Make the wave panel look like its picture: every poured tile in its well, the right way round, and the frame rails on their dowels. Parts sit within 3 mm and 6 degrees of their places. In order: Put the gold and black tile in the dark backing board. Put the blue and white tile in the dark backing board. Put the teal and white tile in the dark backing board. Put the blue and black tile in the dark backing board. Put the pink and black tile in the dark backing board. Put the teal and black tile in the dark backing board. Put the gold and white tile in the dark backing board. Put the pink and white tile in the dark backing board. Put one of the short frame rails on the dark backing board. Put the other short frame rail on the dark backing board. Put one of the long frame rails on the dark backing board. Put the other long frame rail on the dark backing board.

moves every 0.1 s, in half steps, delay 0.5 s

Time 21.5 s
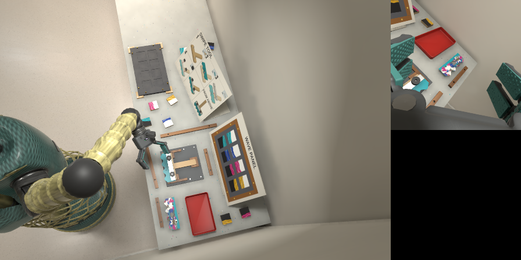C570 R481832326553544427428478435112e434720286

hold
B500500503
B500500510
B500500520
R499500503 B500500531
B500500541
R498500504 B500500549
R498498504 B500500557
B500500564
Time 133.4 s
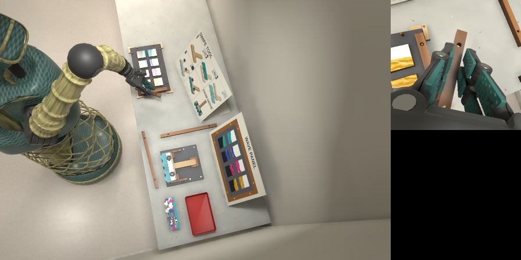C570 R462871442560578483473499404017e422724389

R485500611502480499500e497524550
R486500613502480499500e497526550
R486500613502480499500e497526550
R485500611503478501500e523540538
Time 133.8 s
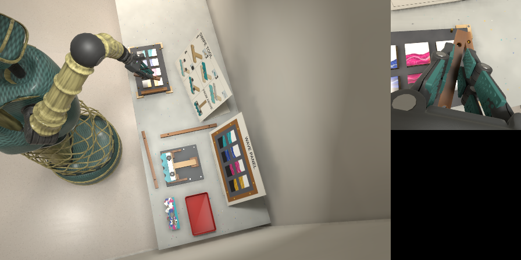C570 R458871470562578493490499401017e422728402

R485502611501478502500e541552529
R489506607502480499500e550564526
R489514599502482499500e548568530
R487530584502484499500e541568534
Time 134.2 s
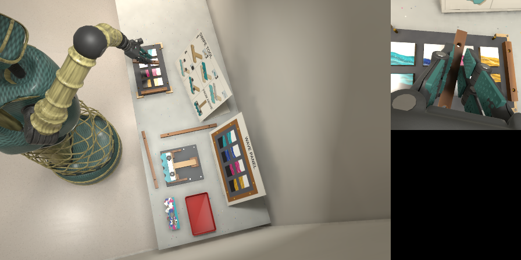C570 R455871491563578501503499400017e421733413

R491542566502486499500e545574529
R496542537e539562519
R503536512e534548506
R501518502e524528497
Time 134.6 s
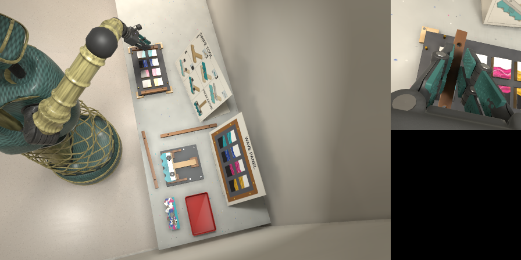C570 R453873514562578510517499401017e430746420

R500506500
hold
hold
hold
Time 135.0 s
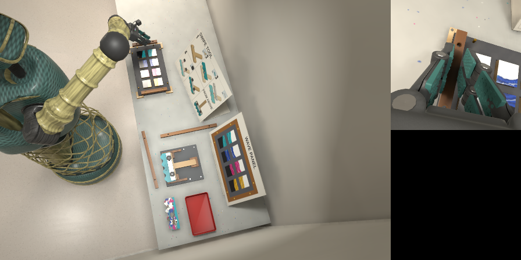C570 R451881523561578514523499403017e438759424

R499500498
R501500497
R501500497
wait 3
R498504501
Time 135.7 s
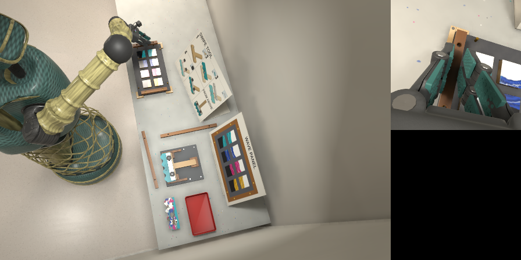C570 R451882523561578514523500403017e440761424

R498508501
R499510503
R498510501
R498510501e513516499
R500510500e522526494
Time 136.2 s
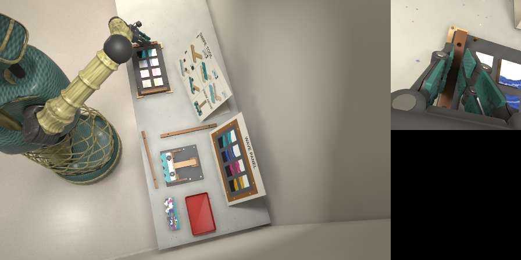C570 R451882523561578514523500403017e440761424

R502512499e524528493
R500514500e522526494
R500510500e513518499
R500508500
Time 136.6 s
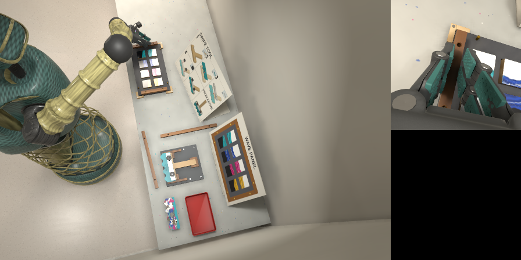C570 R451885523561578514523500403017e441763425

R500506500
hold
hold
R500504500500500500510
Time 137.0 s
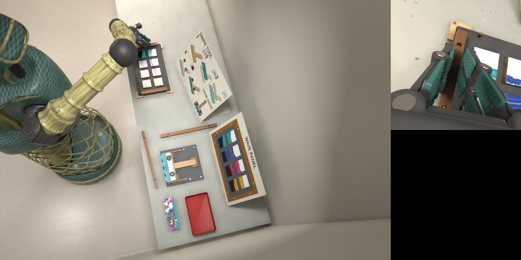C570 R451888523561578514523500403017e445768424

R500504500500500500506
R500502500
hold
hold
hold
